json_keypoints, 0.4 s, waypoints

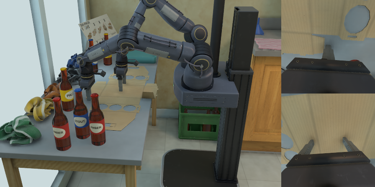R 476 -46 14, 0 0 -100, 2 100 0, 99. L 629 134 12, 0 0 -100, 4 100 0, 0. Base. Camera 177 1523 719, 11 -90 -43, -99 -12 -1
{"right": {"points": [476.0, -46.3, 133.8, 475.2, -105.9, 13.8, 477.4, 13.3, 13.8]}, "left": {"points": [628.5, 134.0, 132.0, 629.1, 143.9, 12.0, 628.4, 123.9, 12.0]}, "base": [0.0, 0.0, 0.000]}

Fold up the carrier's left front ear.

{"right": {"points": [475.4, -46.1, 128.1, 473.9, -105.7, 8.1, 476.8, 13.7, 8.2]}, "left": {"points": [627.5, 124.8, 131.2, 627.9, 134.8, 11.2, 627.3, 114.6, 11.2]}}
